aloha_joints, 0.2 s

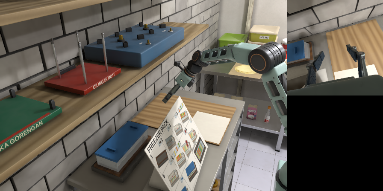R joints 11 27 -21 87 39 42 -52, 660 -233 191, 57 0 -82, 0 -100 0, 90. Torso joints 339. Base. Camera 169 881 825, 45 -77 -46, -87 -48 -5
[0.199, 0.472, -0.366, 1.515, 0.683, 0.728, -0.901, 0.65, 0.339, 0.000, 0.000, 0.000]

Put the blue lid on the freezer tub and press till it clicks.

done
